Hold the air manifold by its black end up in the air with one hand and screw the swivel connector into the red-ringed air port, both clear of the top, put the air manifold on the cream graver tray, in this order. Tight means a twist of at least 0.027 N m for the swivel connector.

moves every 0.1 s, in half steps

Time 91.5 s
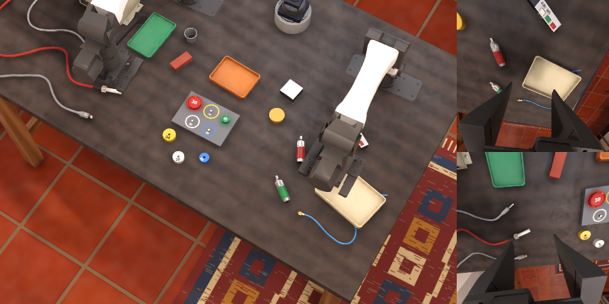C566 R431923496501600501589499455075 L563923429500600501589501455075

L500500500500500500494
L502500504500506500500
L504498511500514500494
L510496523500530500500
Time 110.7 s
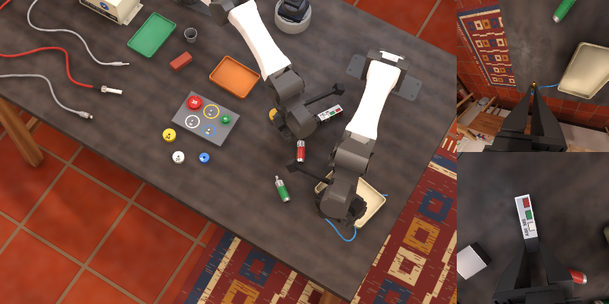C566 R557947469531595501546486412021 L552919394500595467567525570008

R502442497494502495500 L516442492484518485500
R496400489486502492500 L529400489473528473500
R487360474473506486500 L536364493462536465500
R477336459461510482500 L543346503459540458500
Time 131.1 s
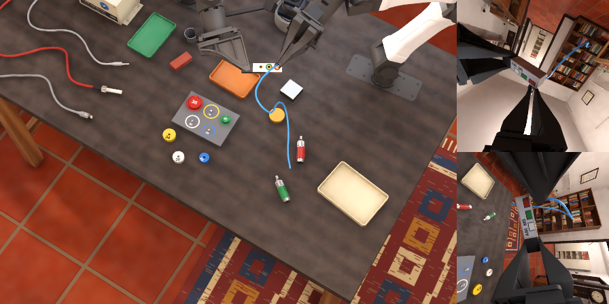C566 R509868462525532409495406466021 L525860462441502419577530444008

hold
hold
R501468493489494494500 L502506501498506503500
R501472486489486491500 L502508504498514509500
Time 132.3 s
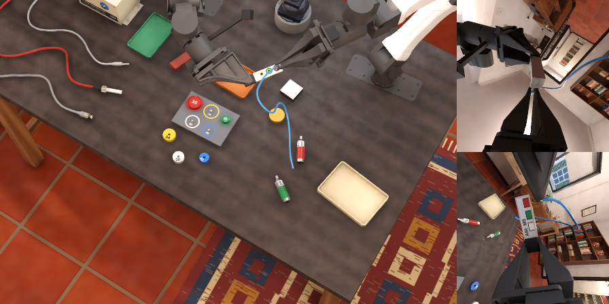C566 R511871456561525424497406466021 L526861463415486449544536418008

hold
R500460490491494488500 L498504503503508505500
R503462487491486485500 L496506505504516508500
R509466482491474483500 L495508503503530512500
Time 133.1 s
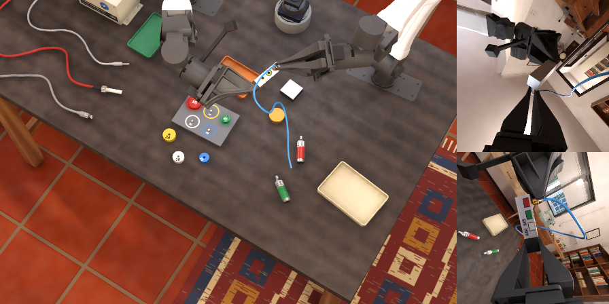C566 R514871452584514448495406467021 L525860463406471480507538408008

R531484486493448479500 L503504505500556520500
R524486489495458483500 L502500504499544514500
R517488491497470488500 L503496502499530512500
L502496501498518506500
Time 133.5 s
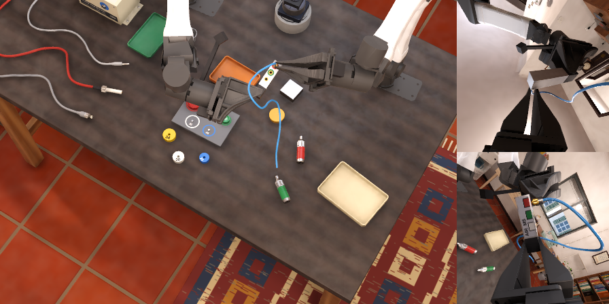C566 R518871450595505469495406468021 L525859464407463504482537409008

hold
R502488497500498497500
hold
hold
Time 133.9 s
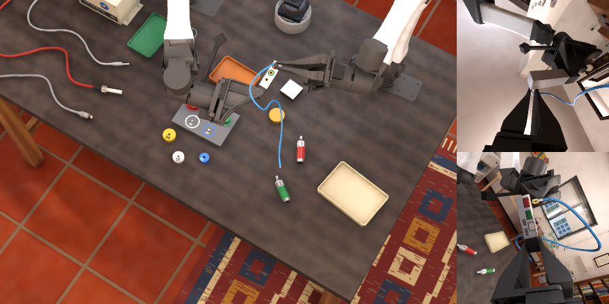C566 R518871450595505471495406467021 L525859463408462505480537409008

hold
hold
hold
hold
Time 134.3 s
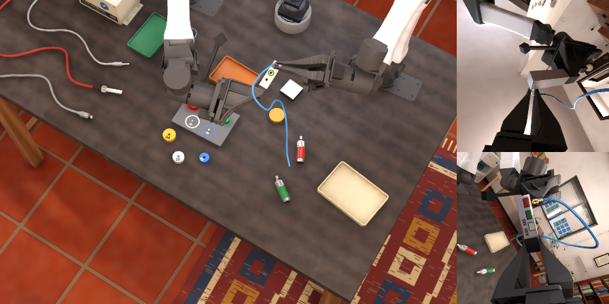C566 R518871450595505471495406467021 L525859463408462505480537409008

hold
hold
hold
hold
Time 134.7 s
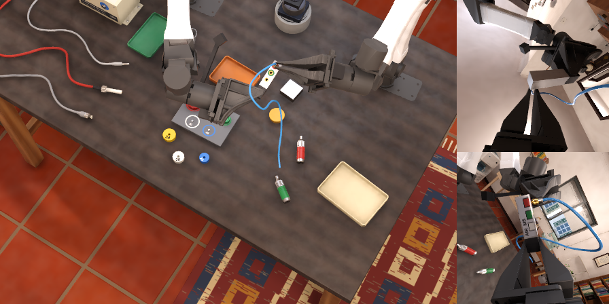C566 R518871450595505471495406467021 L525859463408462505480537409008

hold
hold
L502494501497502500510
hold
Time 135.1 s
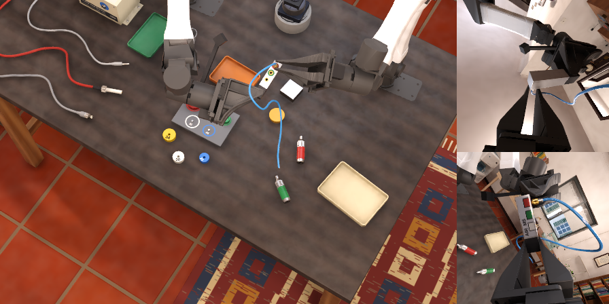C566 R518871450595505471495406467021 L525859464408462505480537409018

hold
L500494500
L500492500
R496488499499506502500 L497482495498496496500
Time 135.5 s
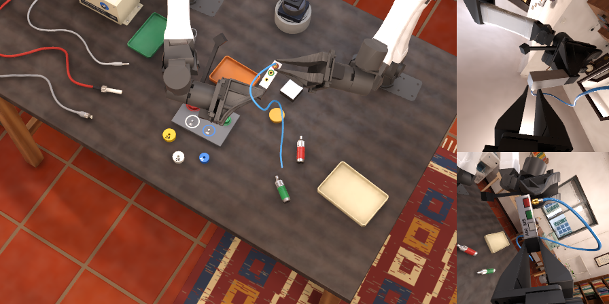C566 R518871450595505470495406467021 L525859464408462506480537409018

R488488503499516504500 L490470490497488490505
R484484510501530508500 L490468487499474476500
R477478523499544514500 L494474495501462463500
R472468532497558520500 L496488499508448445500
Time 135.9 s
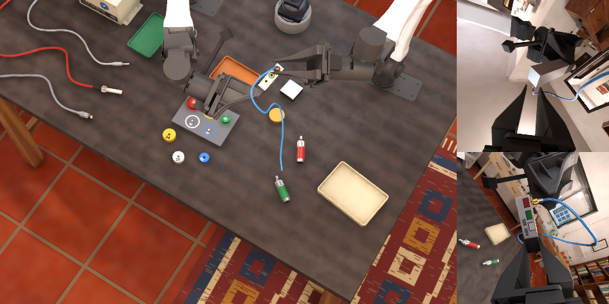C566 R516872451588512453495406465021 L523856461403478489501540409023

R470466538497568523500 L497502498513436431500
R471466541499576524500 L500514497523428422500
R474472543501578524500 L507518501529422418500
R481476544501574521500 L509518502529422424500
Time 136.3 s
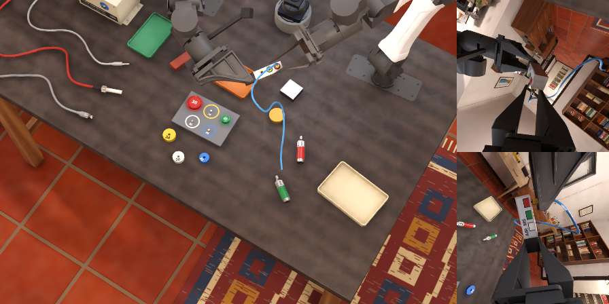C566 R511867457557524421494406467021 L522858460417525450556540427023

R483478540501568518500 L510518503528426433500
R486474534499554514500 L509520505524438447500
R489470527497538508500 L507518508516454464500
R494470518495522503500 L504514508509474479500
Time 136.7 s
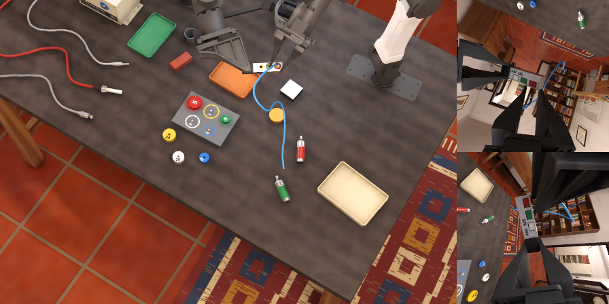C566 R509866461528530409494406467021 L523862460449552432586527457023

hold
R499476507
hold
hold
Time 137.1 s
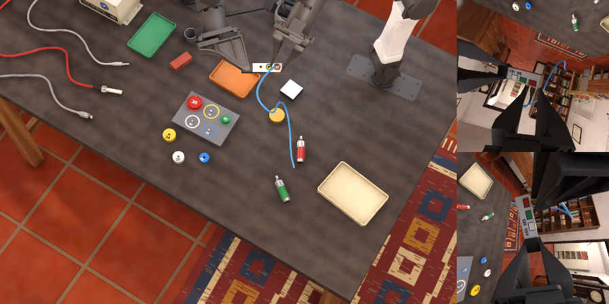C566 R509867461525531408495406467021 L523862461452554431588525459023

hold
hold
hold
hold
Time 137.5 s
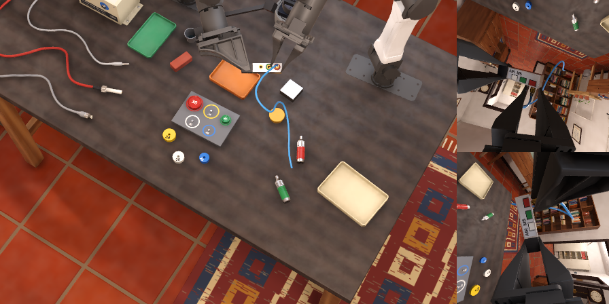C566 R509867461525531408495406467021 L523862461452554431588525459023

L499502502500498497477
hold
hold
hold
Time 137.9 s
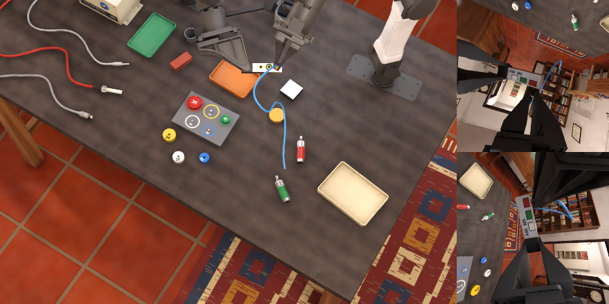C566 R509867461525531408495406467021 L523862461453554430588525459007

R501474506492500494500 L499500502501500498500
R501482498493492492500 L500498500501512506500
R503490487493480489500 L500492500499526514500
R510492475490456484500 L498492503495554526500
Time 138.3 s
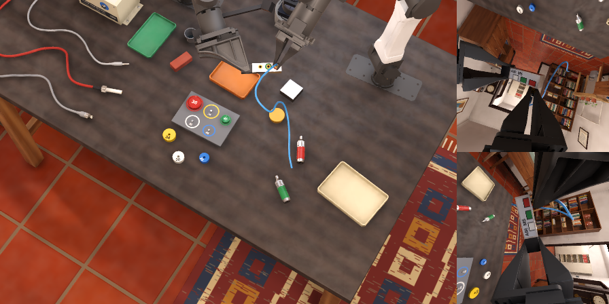C566 R508867461531530410495406467021 L523862461445552435583528451007

R517490462486434476500 L495494503493576538500
R523490457486418469500 L492492507490598548500
R528486458487408465500 L490486510490610555500
R533480465488408463500 L489484511490612558500
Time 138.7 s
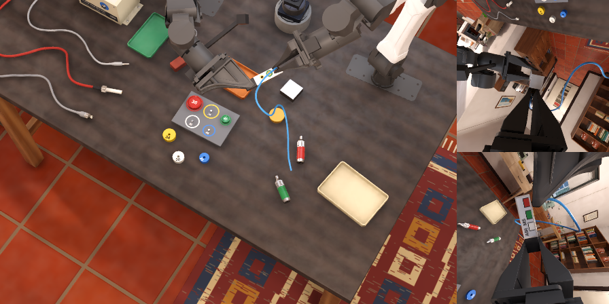C566 R512872454567523430495406465021 L523864461412537469545538419007

R533478470487412465500 L491486511494608556500
R535480484489428471500 L499490507495586545500
R533484493490446480500 L502498504499562530500
R523488500493468489500 L502502501502536517500
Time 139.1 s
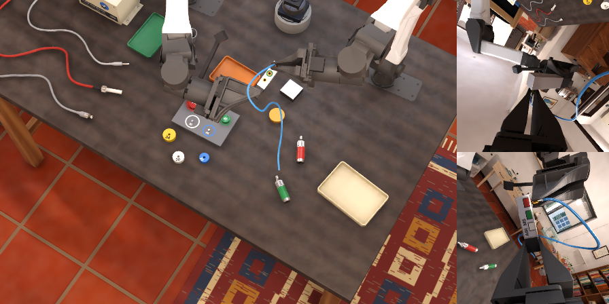C566 R517871450594506467494406466021 L522861463403509523482539410008

hold
R510490500
hold
hold
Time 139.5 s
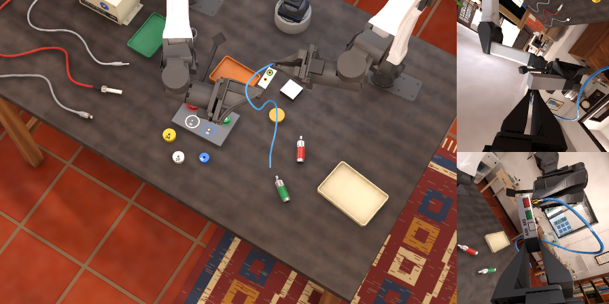C566 R518871450595505470494406466021 L522861463404507527478539410008

L499508494
L499508494503500500510
hold
hold
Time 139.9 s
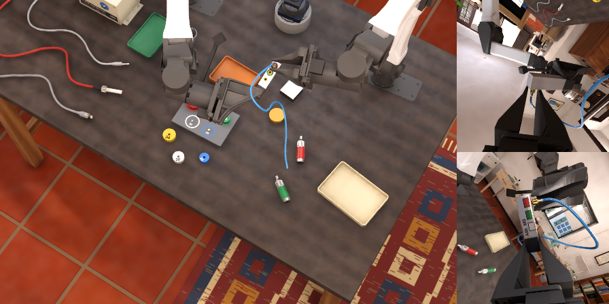C566 R518871450595505470494406466021 L522861463404507527477538410018

hold
R503492500496500499500 L501500493501496498500
R498492503498510503500 L503486490499486494500
R489492507499522507500 L506476489501472488505
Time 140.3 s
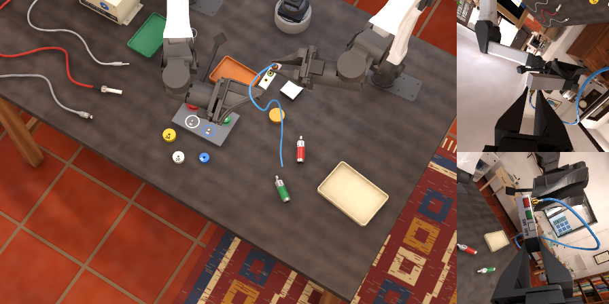C566 R517871450594506467494406466021 L522861462403509523482540410018

R482488516500538513500 L506472492502452481500
R476476527499552517500 L505476497503434474500
R474466536497564523500 L505484504504420465500
R471464541496574525500 L506490499507408459500
